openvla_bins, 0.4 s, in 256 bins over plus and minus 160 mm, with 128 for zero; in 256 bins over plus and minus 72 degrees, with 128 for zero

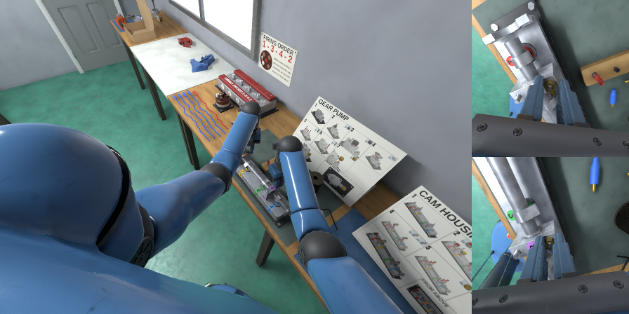R 170 106 844, -1 62 78, 92 -31 25, 14. L 55 -31 953, -1 63 78, 100 4 -2, 22. Base. Camera 846, 0 -63 -78

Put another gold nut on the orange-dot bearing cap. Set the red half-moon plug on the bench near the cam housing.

128 128 128 128 128 128 79 128 128 128 128 128 128 79 128 128 128
